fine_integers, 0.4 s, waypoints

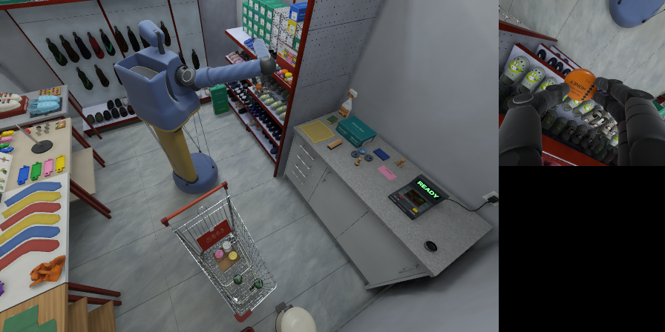R 660 -476 1142, 3 0 -100, -10 99 0, 41, tips 0 -32 177, 15 31 178, -15 31 178. Base. Camera -878 -1342 2178, 51 32 -80, 54 -84 2
65962,-47600,114230,-1585,31033,-37,4119,0,-3240,17655,1517,3125,17824,-1517,3134,17812,0,0,0

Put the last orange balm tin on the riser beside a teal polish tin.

65733,-47827,114277,-1584,31003,0,2646,0,-1963,17262,1517,2127,17540,-1517,2138,17524,527,459,161
